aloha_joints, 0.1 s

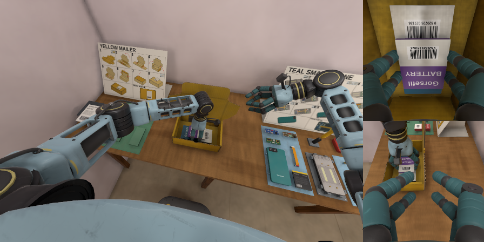R joints 49 41 -34 71 106 -87 17, 555 -189 219, 1 82 -58, 100 -2 0, 25, tips 18 -21 131, 19 21 131, -19 21 131, -19 -20 131. L joints 61 11 -81 73 62 -84 62, 479 7 31, -1 0 -100, -100 0 1, 64, tips 18 39 131, 19 -41 131, -19 -40 131, -19 40 131. Torso joints 742. Base. Head 12 55. Camera 125 14 628, 56 12 -82, 21 -98 0
[1.062, 0.190, -1.421, 1.275, 1.082, -1.469, 1.076, 0.57, 0.018, 0.039, 0.131, 0.019, -0.041, 0.131, -0.019, -0.040, 0.131, -0.019, 0.040, 0.131, 0.857, 0.717, -0.596, 1.246, 1.847, -1.520, 0.292, 0.23, 0.018, -0.021, 0.131, 0.019, 0.021, 0.131, -0.019, 0.021, 0.131, -0.019, -0.020, 0.131, 0.742, 0.000, 0.000, 0.000, 0.209, 0.959]

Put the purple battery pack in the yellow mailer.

[1.051, 0.190, -1.425, 1.265, 1.072, -1.451, 1.068, 0.44, 0.019, 0.026, 0.129, 0.019, -0.017, 0.128, -0.019, -0.017, 0.128, -0.019, 0.017, 0.128, 0.857, 0.717, -0.595, 1.245, 1.847, -1.520, 0.291, 0.23, 0.018, -0.021, 0.131, 0.019, 0.021, 0.131, -0.019, 0.021, 0.131, -0.019, -0.021, 0.131, 0.742, 0.000, 0.000, 0.000, 0.208, 0.959]
